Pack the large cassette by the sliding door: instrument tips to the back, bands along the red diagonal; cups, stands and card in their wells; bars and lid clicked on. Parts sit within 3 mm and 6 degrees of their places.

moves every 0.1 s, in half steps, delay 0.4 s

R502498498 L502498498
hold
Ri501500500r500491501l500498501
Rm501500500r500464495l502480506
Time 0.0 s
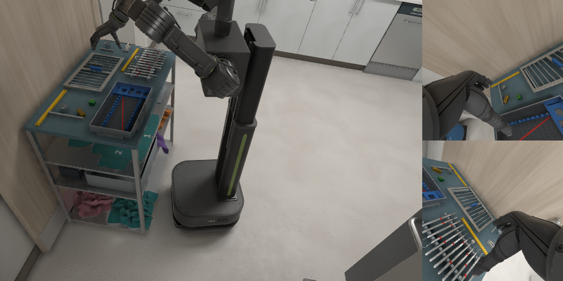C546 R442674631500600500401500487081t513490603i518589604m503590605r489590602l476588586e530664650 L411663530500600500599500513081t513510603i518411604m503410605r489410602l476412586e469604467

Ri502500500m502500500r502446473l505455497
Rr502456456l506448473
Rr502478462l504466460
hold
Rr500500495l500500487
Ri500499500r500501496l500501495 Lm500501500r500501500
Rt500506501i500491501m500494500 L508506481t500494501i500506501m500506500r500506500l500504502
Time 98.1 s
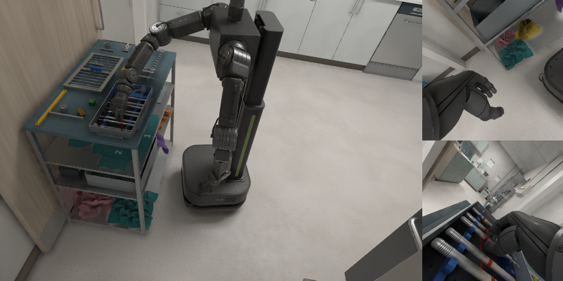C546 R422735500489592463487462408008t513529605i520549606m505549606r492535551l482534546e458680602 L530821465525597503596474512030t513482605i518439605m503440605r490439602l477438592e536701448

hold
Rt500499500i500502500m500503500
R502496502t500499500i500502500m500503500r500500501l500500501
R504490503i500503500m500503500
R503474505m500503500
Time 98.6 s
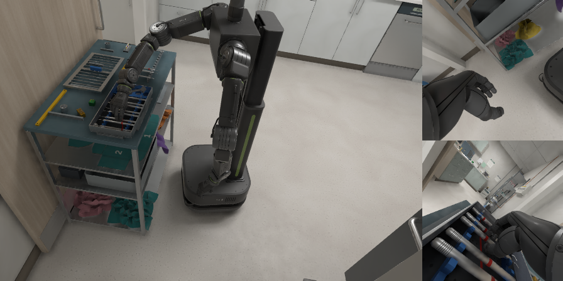C546 R422735500489592463487462408014t512526605i520552605m505552606r492535552l482534547e458680602 L530821465525597503596474512030t513482605i518439605m503440605r490439602l477438592e536701448

R503452505i500501500m500501500
R503422505m500499500r500500501l500500501
R504402503e478408510
R504400503r500500502e482408509
R504414503502500500500l501500501e489424506
R504444503
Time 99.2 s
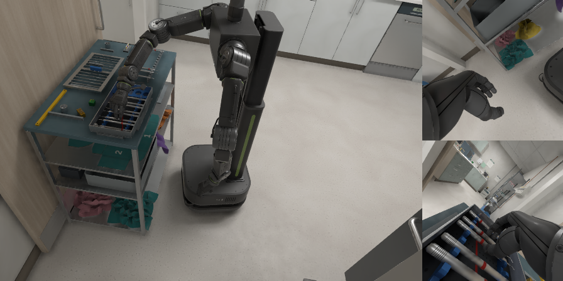C546 R422731501489592463487462408018t512525605i520555605m505556606r492535553l482534548e457677603 L530821465525597503596474512030t513482605i518439605m503440605r490439602l477438592e536701448

Rr500499501
Rl500499501
R502496502
hold
hold
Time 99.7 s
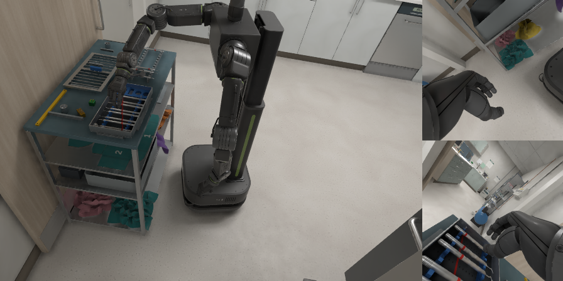C546 R423714501489593464487463408017t512525605i520555605m505554606r492535555l482533549e453660605 L530821465525597503596474512030t513482605i518439605m503440605r490439602l477438592e535700449

R504496503 L502496502
R504488503e500492498 L502488502e500490498
R502474502e500478498 L502474500e500476498
R502460502e500464498 L500460500e500462500
R504446503e500452498 L500448500e498448500
R504434503e500442500 L500436502e499438496
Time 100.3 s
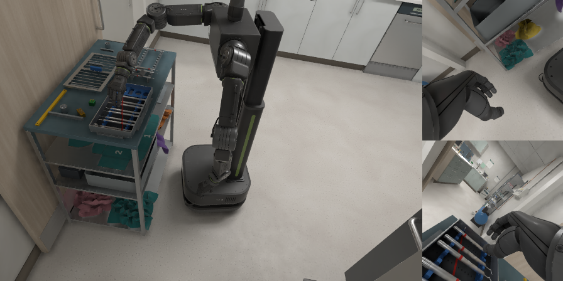C546 R423713501489593464487463408017t512525605i520555605m505554606r492534556l482532550e453660605 L530820465525597503596474512030t513482605i518439605m503440605r490439602l477438592e536700448

R504430503e500438500 L502430502e500434492
R502436502e500444500 L502436502e501440496
R504440503e500446500 L502440500e500442498
R502442500e500448498 L502442500e500444500
R504442503e500446498 L500442502e500444500
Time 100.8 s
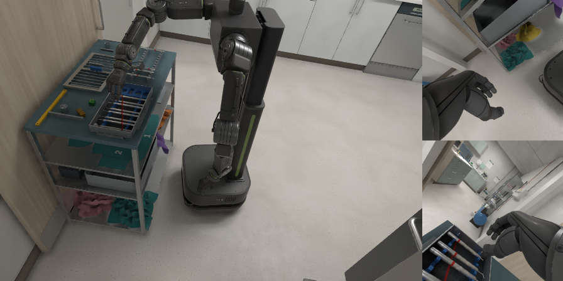C546 R422704501489593464487463408017t512525605i520555605m505554606r492534556l482532550e453652605 L530811465525597503596474512030t513482605i518439605m503440605r490439602l477438592e536692448

R504444503e500448498 L500446502e500446502
R504444503e500450500 L502446502e500448502
R504444503e500450498 L502446502e500446502
R502442502e500448498 L502442500e498444500
R502444502e500448498 L502444500e498444500
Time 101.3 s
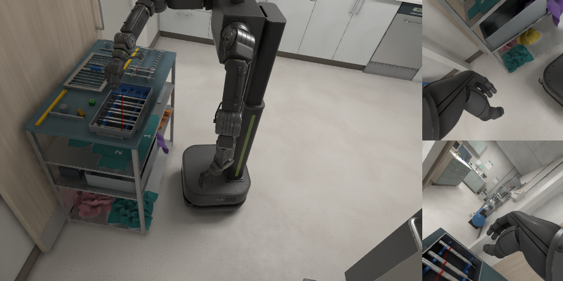C546 R422691501489593464487463408017t512525605i520555605m505554606r492534556l482532550e453639605 L530799465525597503596474512030t513482605i518439605m503440605r490439602l477438592e536680447

R502444502e500448498 L500444500e498446500
R504446503e500450498 L502446502e500448500
R504448503e500452498 L502448502e500448500
R504448503e500454498 L502448502e500450500
R504454503e500458498 L502454502e499454504
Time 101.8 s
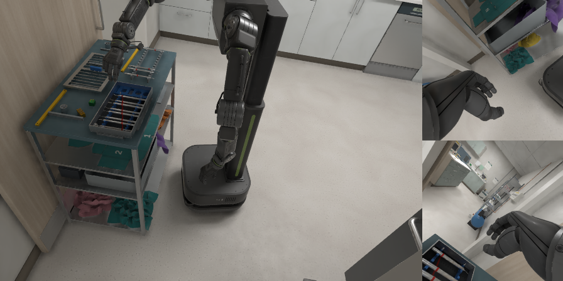C546 R422680501489593464487463408017t512525605i520555605m505554606r492534556l482532550e453628605 L530787465525597503596474512030t513482605i518439605m503440605r490439602l477438592e536669447

R504462503e500464498 L500464502e498462510
L502478502e498478510
hold
hold
hold
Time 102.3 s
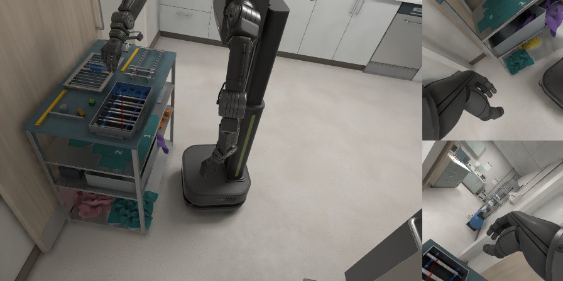C546 R422670501489593464487463408017t512525605i520555605m505554606r492534556l482532550e453618605 L530777465525597503596474512030t513482605i518439605m503440605r490439602l477438592e536658447

hold
B501503501
B503510504
B505519508
B506527511
B508534514
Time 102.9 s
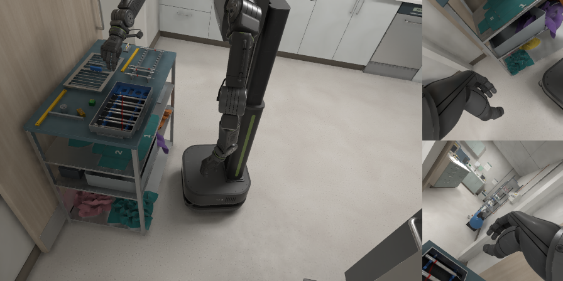C546 R423668501489593464487463408017t512525605i520555605m505554606r492534556l482532550e453615605 L530775465525597503596474512030t513482605i518439605m503440605r490439602l477438592e536655448

B510541517
B511547520
B512551521
B513555523
B514558524
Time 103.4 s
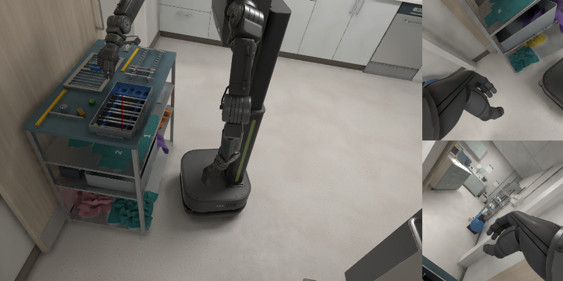C546 R423668483490593463490463408017t512525605i520555605m505554606r492534556l482532550e451615591 L532775451525597504595474515030t513482605i518439605m503440605r490439602l477438592e538655437

B514559525
B514559525
B514558524
B513556523
B512552522
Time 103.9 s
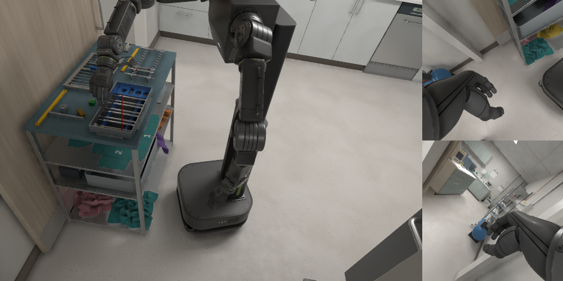C546 R428668442494593463498463407017t512525605i520555605m505554606r492534556l482532550e446615553 L539775420525597506594474523030t513482605i518439605m503440605r490439602l477438592e546655407

B511548520
B511542517
B509536515
B507528512
B505520508
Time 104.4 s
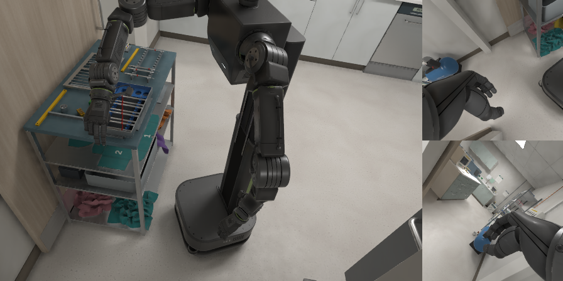C546 R436668401497593463506463407017t512525605i520555605m505554606r492534556l482532550e445614513 L549775388524597508591474531030t513482605i518439605m503440605r490439602l477438592e557655376

B503512505
hold
hold
hold
hold
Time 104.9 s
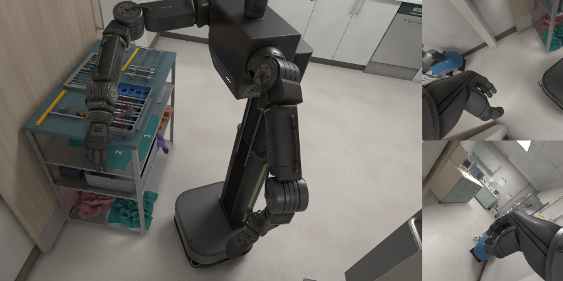C546 R442668379498593463510463408017t512525605i520555605m505554606r492534556l482532550e445614490 L555776372524597510590474535030t513482605i518439605m503440605r490439602l477438592e564655358

L500500498
hold
hold
hold
hold
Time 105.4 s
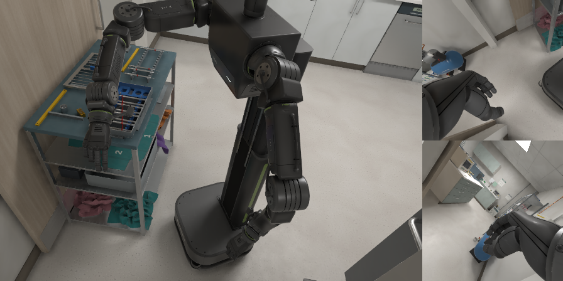C546 R442668380499593462511463408017t512525605i520555605m505554606r492534556l482532550e445615488 L555775372524597509590474536030t513482605i518439605m503440605r490439602l477438592e565655357

hold
R504498503e501526504
Re502544511
Re504564509
Rt500501500m500499500e508570512
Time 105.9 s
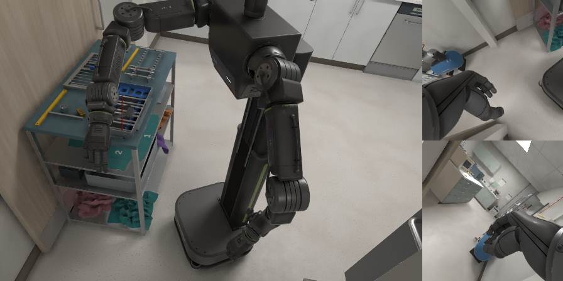C546 R442668379499593462511463408017t512525605i520555605m505554606r492534556l482532550e445615488 L555775372524597509590474536030t513482605i518439605m503440605r490439602l477438592e565655357

R496502520500506500500t500503499m500498499e504556523
R491508545502514500500t501506499i499498500m500497499r500500498l500501499
R483518580502524500500t500501500i500497500m500498500r500501500l501500500
R478528616504534499500t500502500i500499500m500499500
R473532641504542499500t500503499i500498499m500498499r500500499l500500499
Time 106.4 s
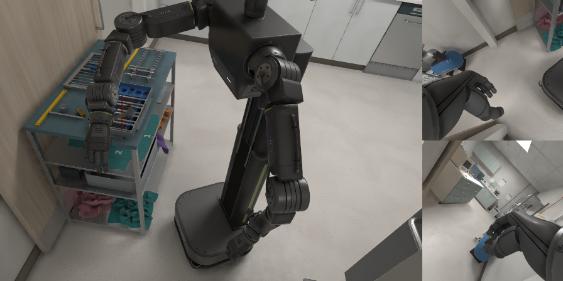C546 R443668379499593463511463408017t512525605i520555605m505554606r492534556l482532550e446623490 L555775371524597509590474536030t513482605i518439605m503440605r490439602l477438592e565655357

R468534657507548497500t500499500i500499500m501500500r500499500l499500500
R467536661507552497500m500500501l500500501
R467538663507554497500m500501501r500500501l500500501
R469540663507556497500
R471540663507556497500
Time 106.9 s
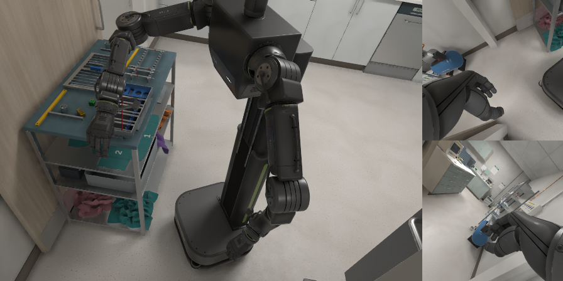C546 R438673398492594466491465407009t513530604i520552605m505551604r492534555l482533549e443629506 L555775371524597509590474536030t513482605i518439605m503440605r490439602l477438592e565655357

R473540664507558495500
R473540666507560495500
R475540666507562495500
R479542665507564495500
R483542666505568493500
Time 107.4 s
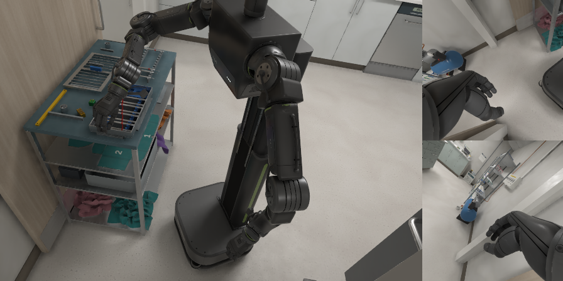C546 R431681431483595475455470416012t513527604i520552605m505552605r492534555l482533550e450641535 L555775372524597509590474536030t513482605i518439605m503440605r490439602l477438592e565655357

R485542666505570493500
R485542666503572493500e550476570
R487542664503574493500
R491542665503578493500
R495542666503582493500
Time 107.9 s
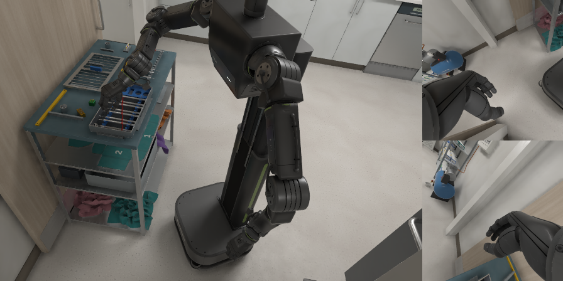C546 R425689465478597487422475443012t513527604i520552605m505552605r492534555l482533550e462643557 L555775372524597509590474536030t513482605i518439605m503440605r490439602l477438592e565655357

R499544667501584492500
R501544667500586492500
R503544667500588492500
R505544668500592492500
R509544667498594491500e503460517
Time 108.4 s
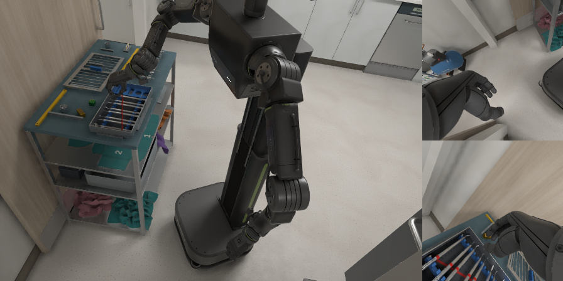C546 R423698499480598500402480492012t513527604i520552605m505552605r492534555l482533550e472638571 L555775372524597509590474536030t513482605i518439605m503440605r490439602l477438592e565655357

R511544667498596491500e492454511
R513542669495600493500e492458509
R515542670495602495500e500474508
R519542670495602495500e505484507
R521542669494604497500
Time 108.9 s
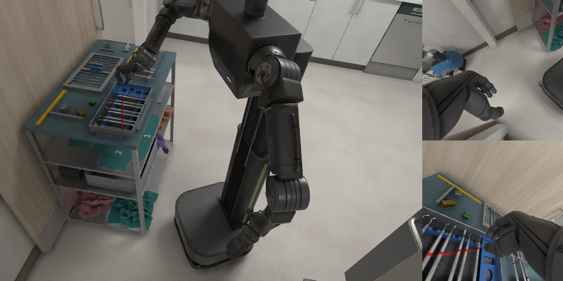C546 R423707533488599508415486552012t513527604i520552605m505552605r492534555l482533550e478632578 L555775372524597509590474536030t513482605i518439605m503440605r490439602l477438592e565655357

R520540661494600497500
R521538648494594499500
R516542617494576499500
R513554582496552499500
R508556544498530500500
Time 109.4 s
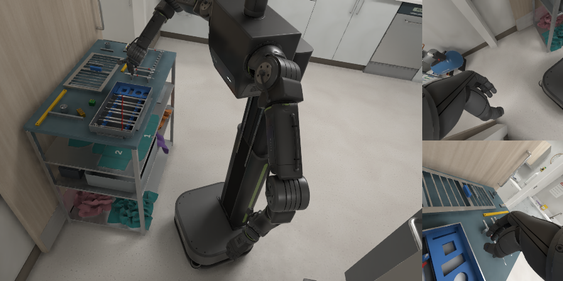C546 R426716568497600508470492595012t513527604i520552605m505552605r492534555l482533550e478625580 L555775372524597509590474536030t513482605i518439605m503440605r490439602l477438592e565655357

R506546520
R505528507
hold
hold
hold
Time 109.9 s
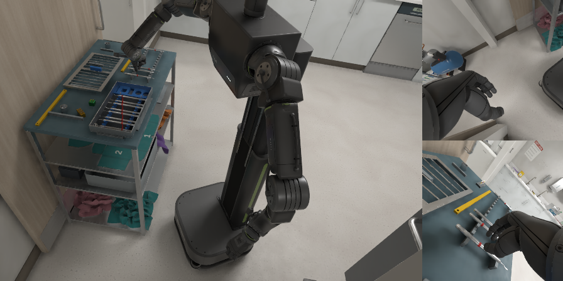C546 R428726587501600505512495599012t513527604i520552605m505552605r492534555l482533550e477630578 L555775372524597509590474536030t513482605i518439605m503440605r490439602l477438592e565655357

hold
hold
hold
R503500496
hold
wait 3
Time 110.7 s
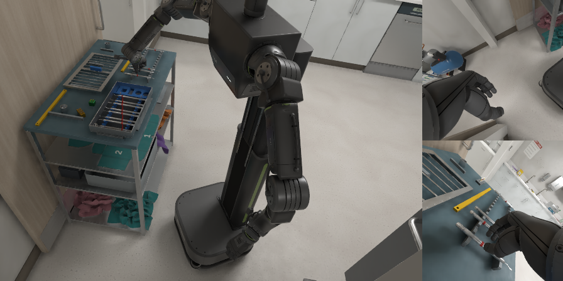C546 R428728588501600505513494599012t513527604i520552605m505552605r492534555l482533550e476633576 L555775372524597509590474536030t513482605i518439605m503440605r490439602l477438592e565655357

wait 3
R502512502
R501526504500502500500
R503532505
R504530503
R504520501
Rt500502500i500497500m500497500
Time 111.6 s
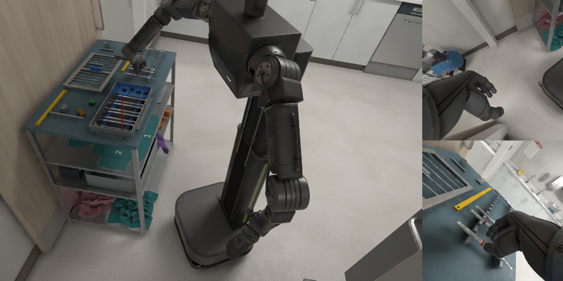C546 R428730588501600505513495599012t513527604i520552605m505552605r492534555l482533550e476633576 L555775372524597509590474536030t513482605i518439605m503440605r490439602l477438592e565655357

R502502500t500504500i500495500m500495500
Ri500495500m500495500
Rt500499500i500494500m500494500
Rt500504499i499498499m500498499r500500499l501500499
Rt501506498r500500498l501500498
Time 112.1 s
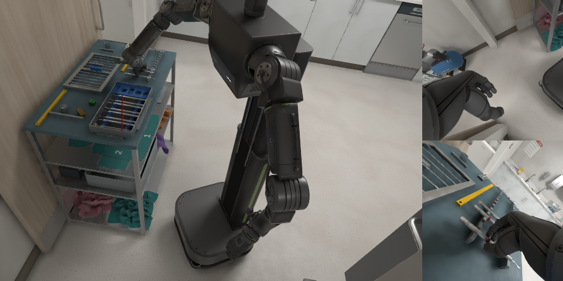C546 R428735588501600505514495599010t513528604i520550605m505550606r492534555l482533550e475637573 L555775372524597509590474536030t513482605i518439605m503440605r490439602l477438592e565655357

R502496500r500500497
R502482500l500500498
R502462498t500504499r500500498l500500498
R501436494500494500500r500501498
R501420486500484500500
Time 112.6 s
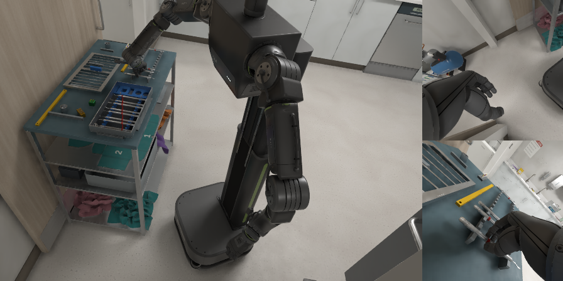C546 R428735588501600505514495599007t513528604i520548605m506548606r492534554l482533549e475637573 L555775372524597509590474536030t513482605i518439605m503440605r490439602l477438592e565655357

R500432465500460500500
R499458441500436500500
R498482422500416500500
R498494412500406500500
R497498410498402500500
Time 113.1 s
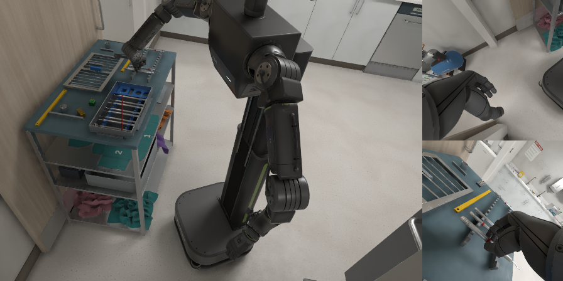C546 R428724587501600506509494599007t513529604i520549605m506548606r492534551l482533547e477631577 L555775372524597509590474536030t513482605i518439605m503440605r490439602l477438592e565655357

R497498408498402500500
R497500408498402500500
R497500408498402502500
R497500410498400502500
R499500410498400500500
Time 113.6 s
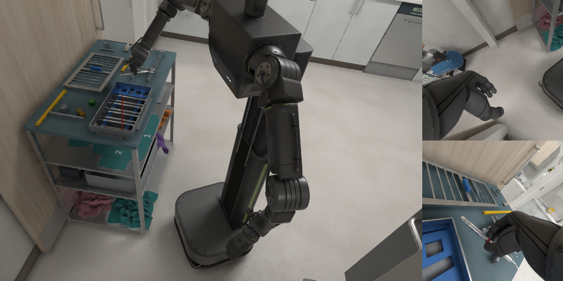C546 R427721571498600505451494587007t513529604i520549605m506548606r492535551l482533547e480624581 L555775372524597509590474536030t513482605i518439605m503440605r490439602l477438592e565655357

R499500410500400500500
R497498410500400500500
R495498409500400500500
R494498411498400500500
R494498411498400500500
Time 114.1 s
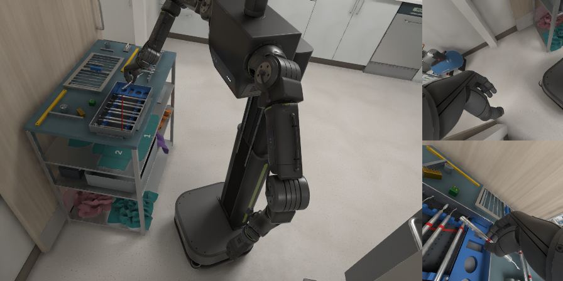C546 R426721552495600502406495534007t513529604i520549605m506548606r492535551l482533547e482623583 L555775372524597509590474536030t513482605i518439605m503440605r490439602l477438592e565655357

R494500413498402502500e476508485
R495498420498410502500
R495498428498420500500
R495498432498428500500
R494498434498430502500
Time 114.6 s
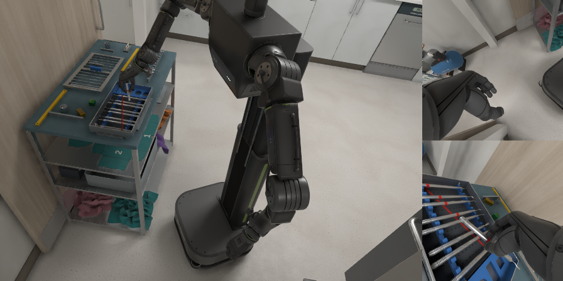C546 R425721533496600499407496465007t513529604i520549605m506548606r492535551l482533547e481623582 L555775372524597509590474536030t513482605i518439605m503440605r490439602l477438592e565655357

R492496435498430502500
R491496439500428502500
R491498439502426502500
R494508444502430500500e429488421
R498528457502448500500e455518438
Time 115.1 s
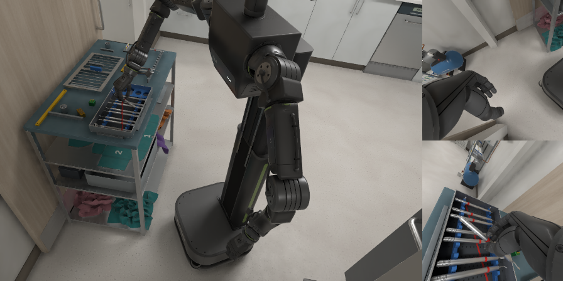C546 R425721518497600495440495420007t513529604i520549605m506548606r492535551l482533547e472623576 L555775372524597509590474536030t513482605i518439605m503440605r490439602l477438592e565655357

R501542474502468498500e476538457
R504540489
R505528497
R504514501m499497498l500501499
R502506500
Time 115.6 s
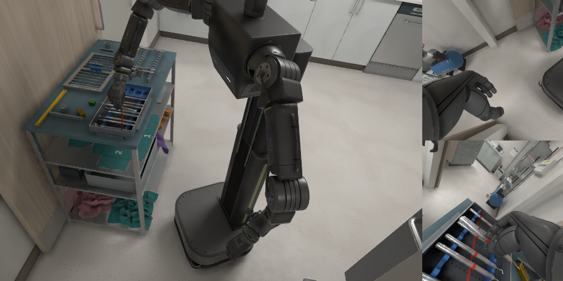C546 R423724506499600495482494402007t513529604i520549605m506548606r492535551l482533547e456619561 L555775372524597509590474536030t513482605i518439605m503440605r490439602l477438592e565655357

hold
hold
Rm500499500
hold
hold
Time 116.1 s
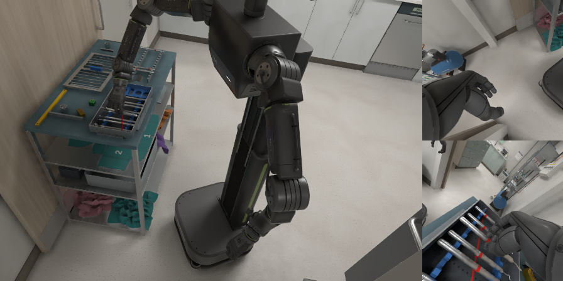C546 R423729505499600495486495401007t513529604i520549605m505548605r492535551l482534546e455624558 L555775372524597509590474536030t513482605i518439605m503440605r490439602l477438592e565655357

hold
hold
hold
R502512500498496498500
R500524502e500528490
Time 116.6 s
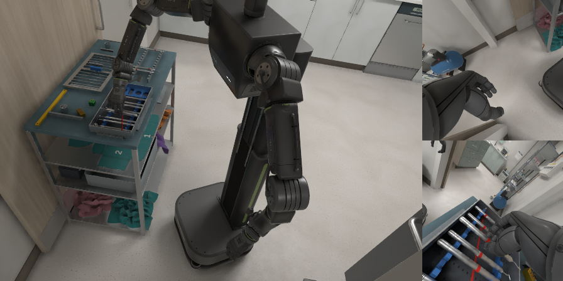C546 R423729505499600495486495401007t513529604i520549605m505548606r492535551l482534546e455625557 L555775372524597509590474536030t513482605i518439605m503440605r490439602l477438592e565655357

R500530502498496498500e504534491
R500526502
R502516500
Rt500503499i500499500
Rt500501500m500499500
Rt500499500i500501500m500501500
Rt500498500
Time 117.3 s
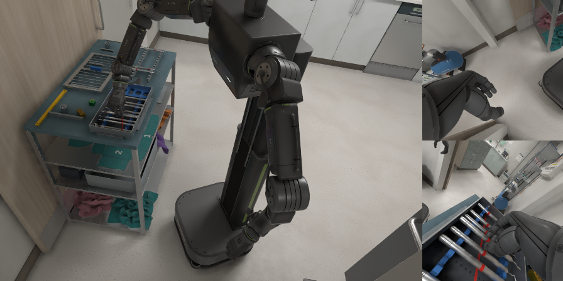C546 R423733505501600494488494401007t513529604i520549605m505548606r492535551l482534546e455629556 L555775372524597509590474536030t513482605i518439605m503440605r490439602l477438592e565655357

R502500502t500498500i500502500m500502500
Rt500498500
R502496502m500501500
R502478502t500497501m500501500
R502458502t500496501
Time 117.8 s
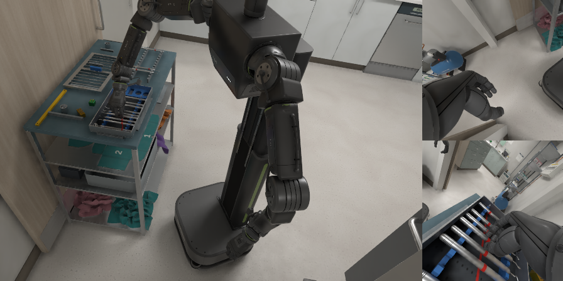C546 R423734505501600494488494401008t512529604i520550606m505550606r492535551l482534546e455630556 L555775372524597509590474536030t513482605i518439605m503440605r490439602l477438592e565655357

R502434513500510500500t500498501m500501500r500500501l500500501e513450539
R503424529500524500500t500501500r500500502l500499502e530444559
R507440558500552500500r500499503e556458580
R511464583500574500500l500499502e577478588
R511486592500582500500r500500502
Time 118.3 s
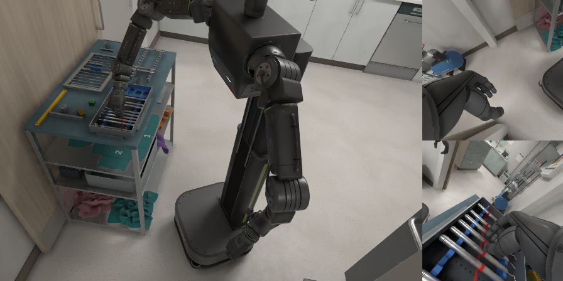C546 R423731505501600494488494401012t512526605i520551606m505551606r492535551l482534546e455628557 L555775372524597509590474536030t513482605i518439605m503440605r490439602l477438592e565655357

R510496587500578500500r500500502l500500501
R509500581500572500500l501500501
R509500579500568500500
R507498579502566500500
R507494579502566502500l500500501
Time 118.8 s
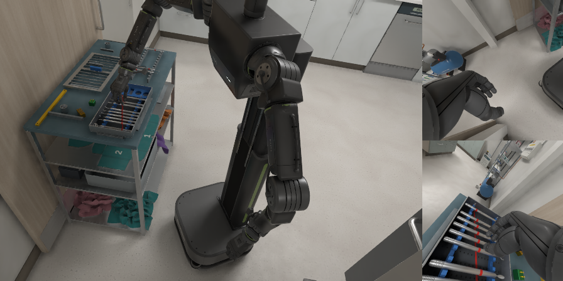C546 R424721517499600494454495412012t512527605i520551606m505552606r492534554l482533549e466620572 L555775372524597509590474536030t513482605i518439605m503440605r490439602l477438592e565655357

R506494587502574502500
R508496597500588502500
R510498608500598502500
R511500614500604502500
R513500616502606500500
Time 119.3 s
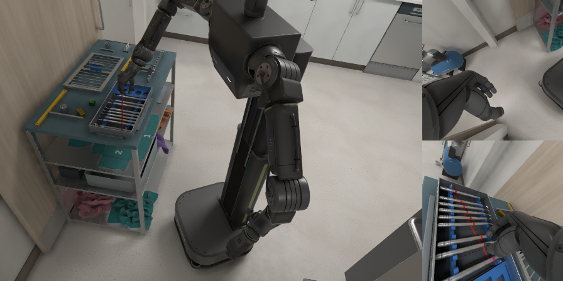C546 R425721533497600496417495445012t512527605i520551606m505552606r492534556l483533550e480622582 L555775372524597509590474536030t513482605i518439605m503440605r490439602l477438592e565655357

R512500618502606500500
R514500619502606498500
R514500619502606498500
R515500617502606498500
R515502617502606498500
